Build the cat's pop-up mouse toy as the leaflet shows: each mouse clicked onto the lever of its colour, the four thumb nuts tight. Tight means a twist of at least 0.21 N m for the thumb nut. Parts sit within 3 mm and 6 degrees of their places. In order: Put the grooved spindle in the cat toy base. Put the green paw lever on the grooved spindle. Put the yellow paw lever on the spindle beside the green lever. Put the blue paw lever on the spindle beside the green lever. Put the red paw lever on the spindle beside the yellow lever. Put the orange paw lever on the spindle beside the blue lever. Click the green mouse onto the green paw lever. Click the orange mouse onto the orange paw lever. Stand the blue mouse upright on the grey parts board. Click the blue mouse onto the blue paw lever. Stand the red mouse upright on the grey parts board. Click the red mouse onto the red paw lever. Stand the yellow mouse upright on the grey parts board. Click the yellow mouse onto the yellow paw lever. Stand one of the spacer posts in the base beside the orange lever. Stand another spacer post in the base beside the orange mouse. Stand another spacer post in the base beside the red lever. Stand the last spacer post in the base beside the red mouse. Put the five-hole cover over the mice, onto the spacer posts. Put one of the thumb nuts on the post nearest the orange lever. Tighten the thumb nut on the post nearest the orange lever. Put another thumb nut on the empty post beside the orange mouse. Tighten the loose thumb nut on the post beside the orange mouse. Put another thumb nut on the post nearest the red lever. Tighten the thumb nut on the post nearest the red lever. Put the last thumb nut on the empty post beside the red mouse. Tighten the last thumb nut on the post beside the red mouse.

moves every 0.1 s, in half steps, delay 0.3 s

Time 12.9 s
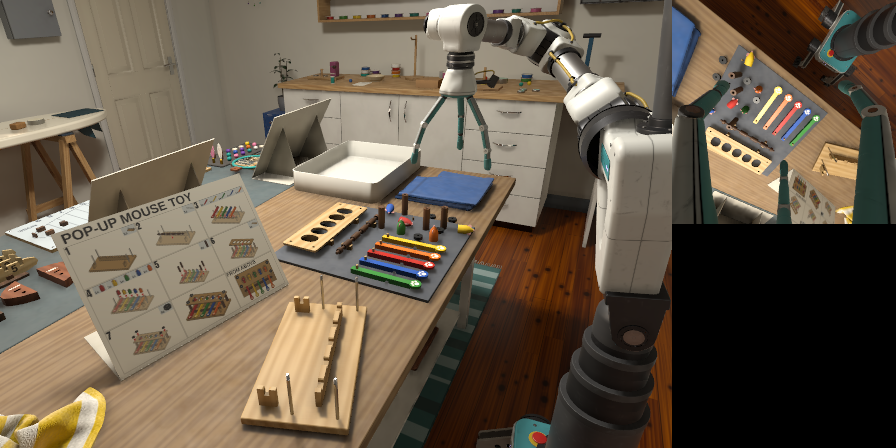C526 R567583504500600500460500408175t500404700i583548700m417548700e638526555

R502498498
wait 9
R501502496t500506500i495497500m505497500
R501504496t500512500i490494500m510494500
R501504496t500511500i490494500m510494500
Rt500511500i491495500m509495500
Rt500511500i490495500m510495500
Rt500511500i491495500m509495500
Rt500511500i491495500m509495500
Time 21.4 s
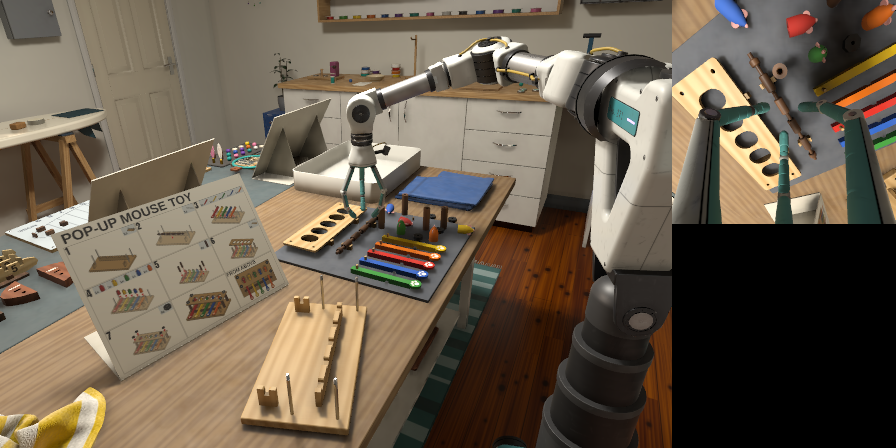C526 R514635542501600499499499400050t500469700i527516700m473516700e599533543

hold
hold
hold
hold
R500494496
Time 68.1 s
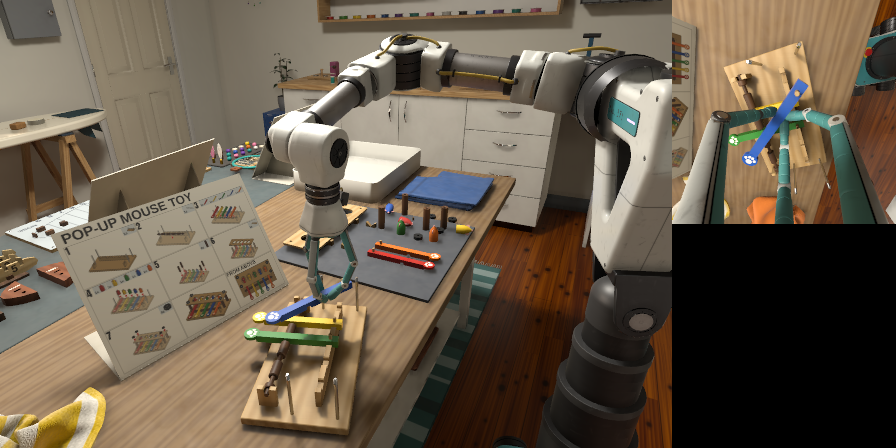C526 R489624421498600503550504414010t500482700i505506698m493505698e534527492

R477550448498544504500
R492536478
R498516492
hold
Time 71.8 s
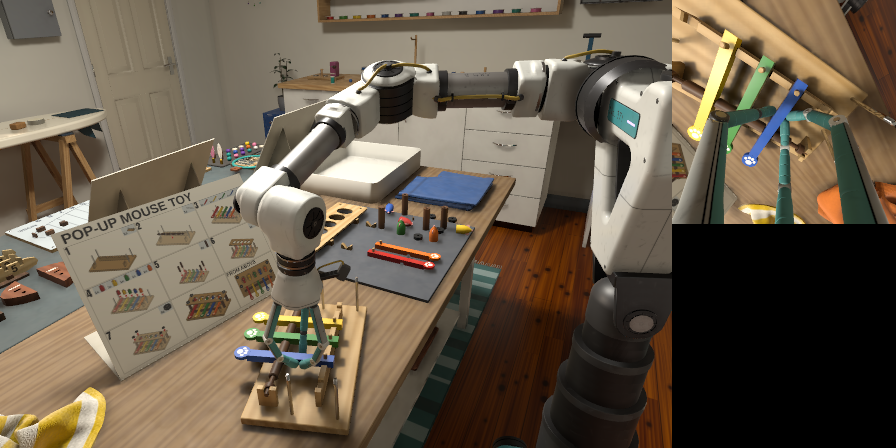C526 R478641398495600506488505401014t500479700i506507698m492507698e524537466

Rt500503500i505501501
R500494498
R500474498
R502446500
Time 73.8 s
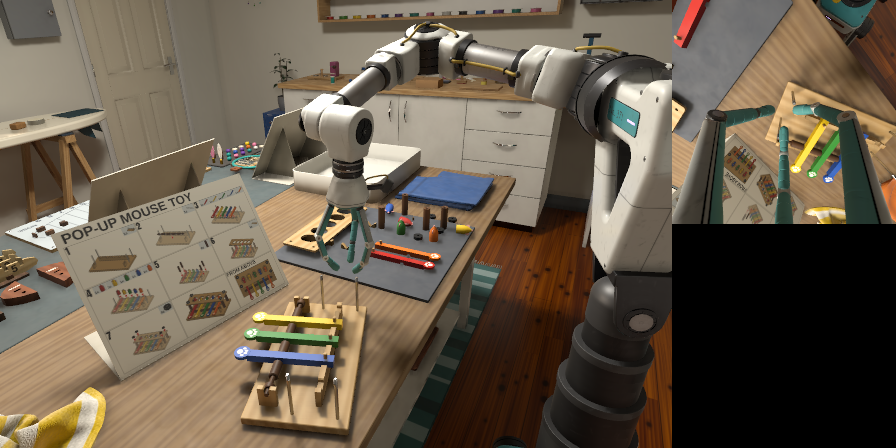C526 R502622451497600503469501405032t500477700i519511699m480512700e554523518

R566516637498516498500e633520572
R566520635498516498500e633524560
R562536627498516498500e625530548
R556552615500514498500
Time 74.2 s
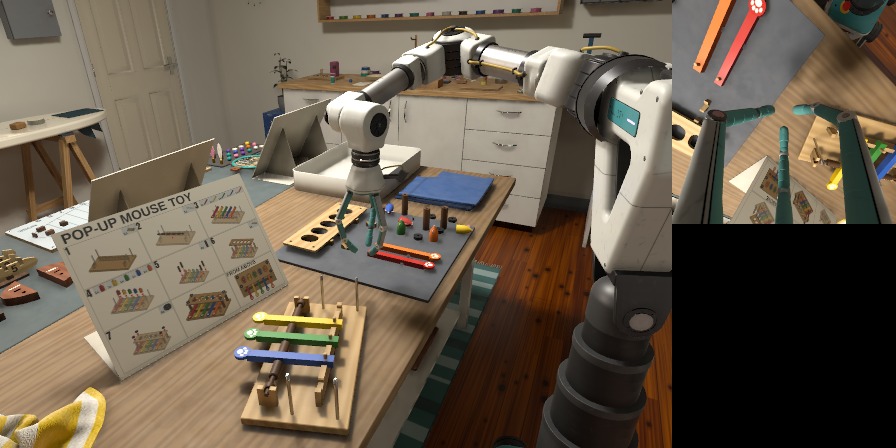C526 R513625474498600502460501409032t500477700i519511699m480512700e574526533

R541566583
R525566548
R512548518
R504524504500502500500
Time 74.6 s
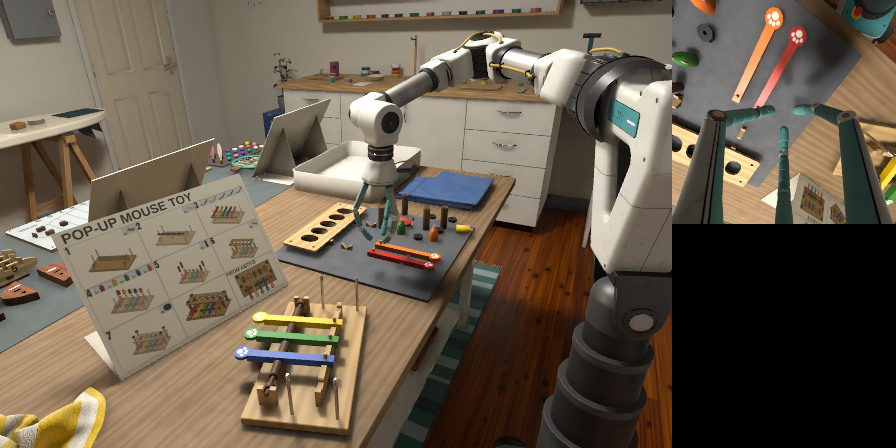C526 R523631496499600500452500412032t500477700i519511699m480512700e594530542

R502506500500502500500
hold
hold
hold
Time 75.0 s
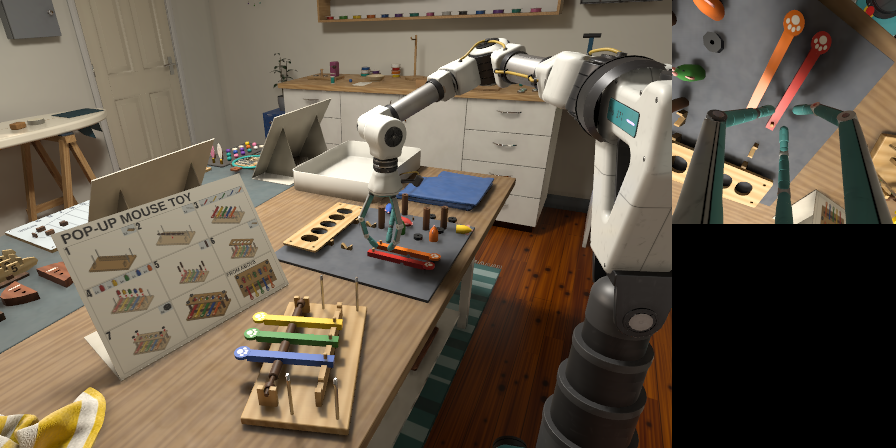C526 R526640502500600500450500413032t500477700i519511699m480512700e598534543

R502514496
R504532496
R504548496
R504550496t500503500i498499500m503498500
R502534496500498500500t500505500i496498500m505497500
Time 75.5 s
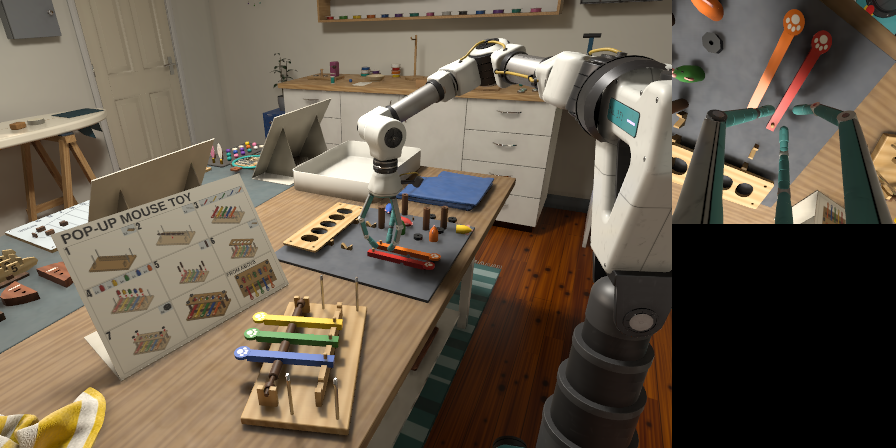C526 R526640502500600500449500414032t500477700i519511699m480512700e598534543

R502518498t500505500i496498500m505497500
Rt500505500i496498500m505497500
Rt500501500i496498500m505497500
Ri496497500m501499499
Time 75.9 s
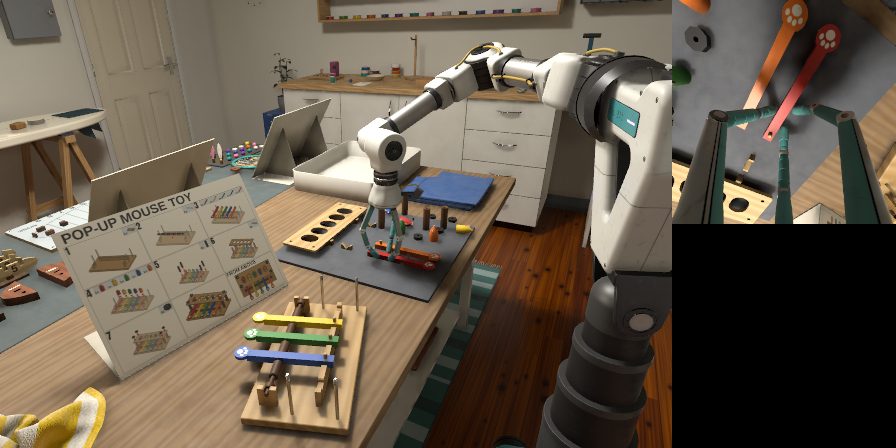C526 R527648502501600500450500414027t500480700i518510699m483510700e595537543

Ri496497500
Ri496497500
Ri495496499
Ri495496499
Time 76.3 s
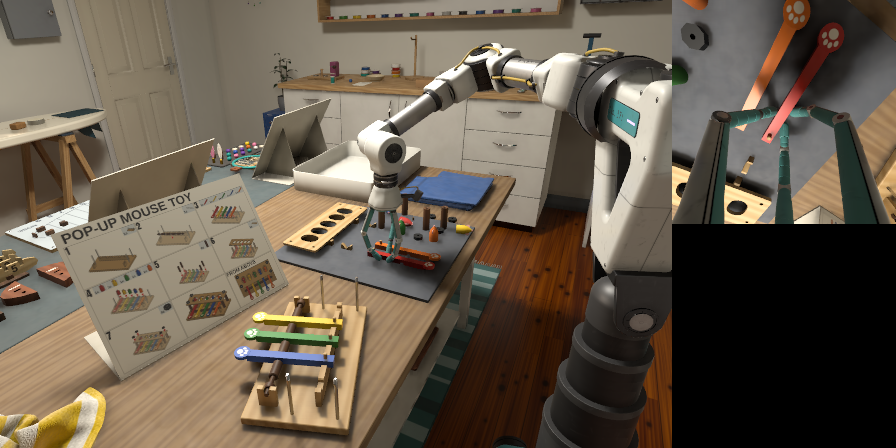C526 R527649502500600500450500413020t500482700i513508700m487508700e595537543

Ri495496499
Rt500502499i499498499
Rt500507498i495495497m506496498
Rt500512496i489491495m512493496
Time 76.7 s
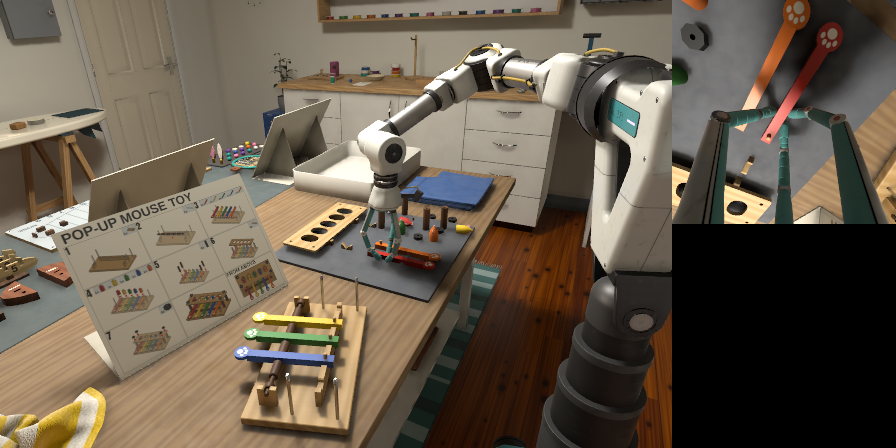C526 R527649502500600500450500413018t500481700i509507700m487508699e595537543

Rt500515495i486489493m514491494
Rt500515495i490489495m508492496
Rt500514496i493488496m505492498
hold
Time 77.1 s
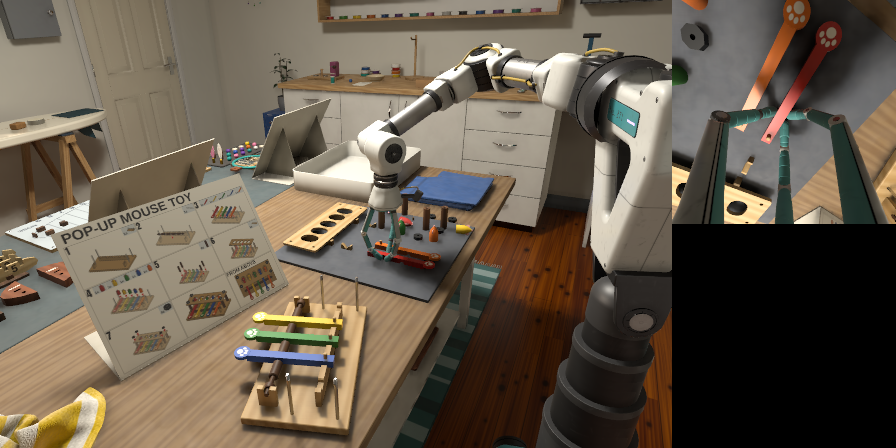C526 R527649502500600500450500413012t500482700i505506698m492507698e595537543

Ri493487496
hold
Ri494487496m504491497
R500484496
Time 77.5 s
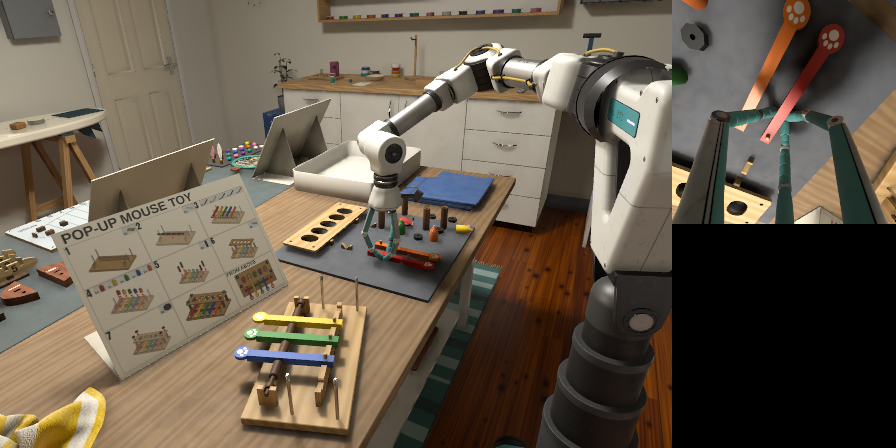C526 R527649502500600500450500413010t500482699i503506698m493506698e595537543

R500460496i495486496e510486502
R494438486500482502500e510478502
R482428464500450502500e490476496
R471432446500418502500t500515495i496486495m503492497e470476490
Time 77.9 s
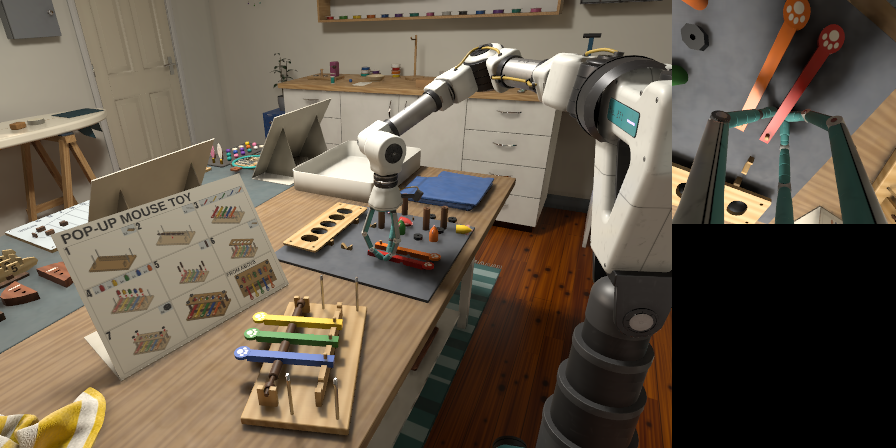C526 R527649502500600500450500413009t500482700i503505698m493505698e595537543

R461440433500398502500e452474485
R459448429502390502500i496486496m502492498
R457454427502388502500
R457456427502386502500
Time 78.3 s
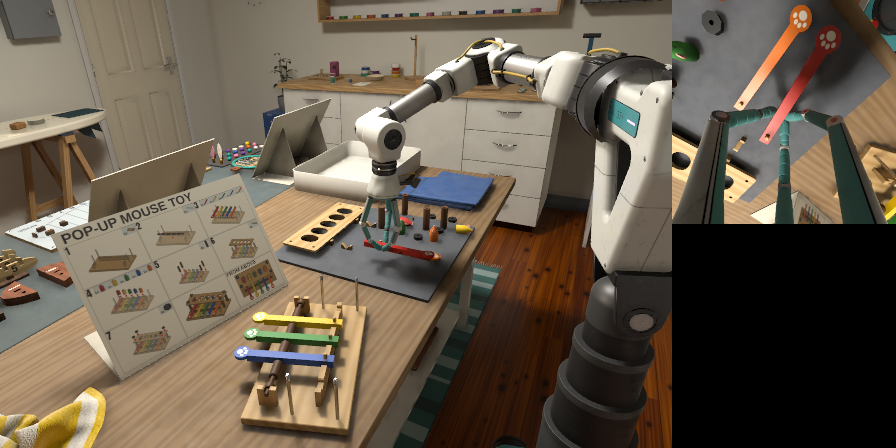C526 R524639498499600500471500404009t500481700i504505698m493505697e594533542

R457456429502386502500i497487496m501492498
R457456429502386504500e444480473
R459456429502388504500
R459456427502388504500
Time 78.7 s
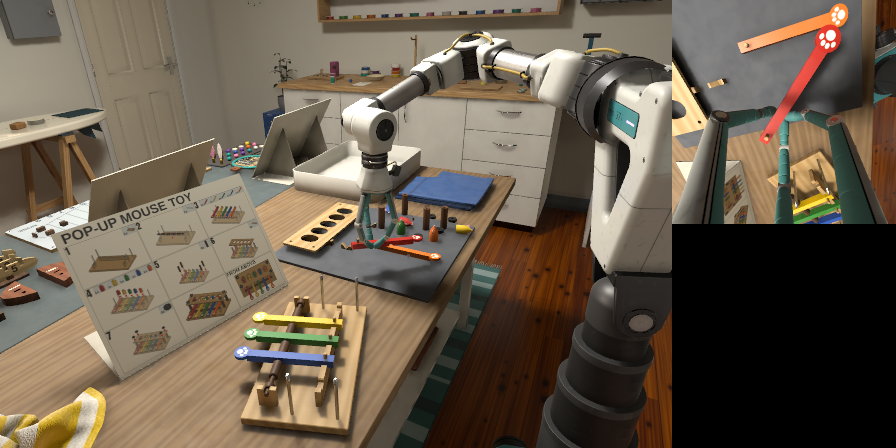C526 R517631487498600500533501406009t500481700i504505698m493505697e584529538

R459458427502386504500
R457458427504386504500m500491499
R457458429504386504500e447480463
R457456429504386504500
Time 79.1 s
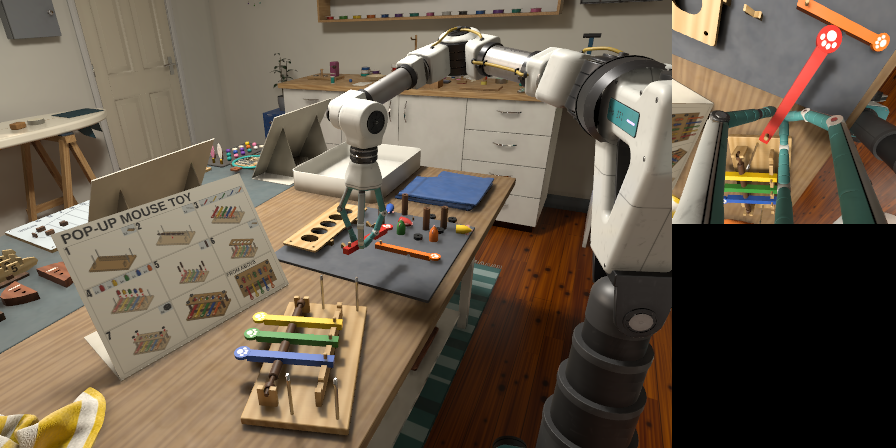C526 R509624475497600500583503445009t500481700i504505698m493504697e574526533

R457456429504386504500
R457456427506388506500
R459456427506388506500
R459458427506386506500
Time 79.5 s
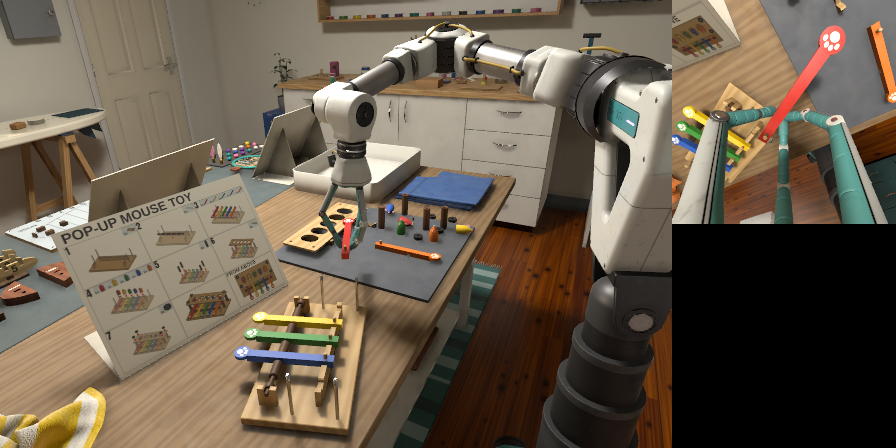C526 R502618463495600499600505507010t500481700i503504698m492504698e564523527

R459458429506386506500e453492453
R459480431506390504500e453496453
R461522437506400504500e451518453
R469572446506420504500
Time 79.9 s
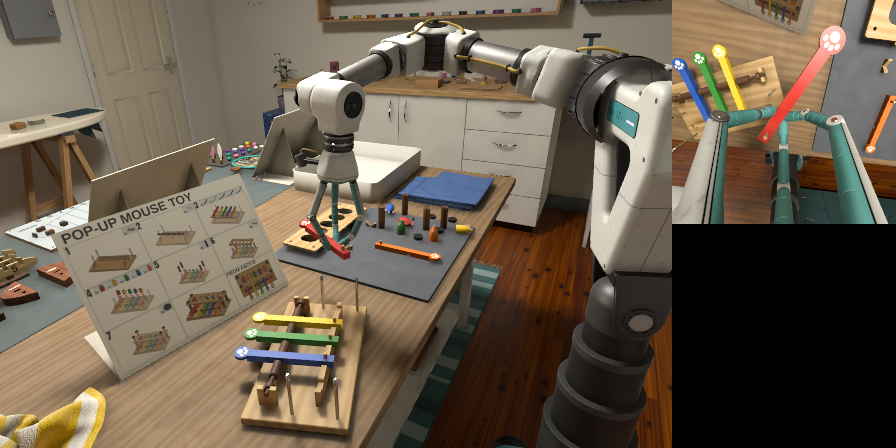C526 R494611452494600499575506566010t500481700i503504698m492504698e555521519

R482614466504448504500
R492626484
R500614494500490502500t500517494i498488497m502492498
R502586498
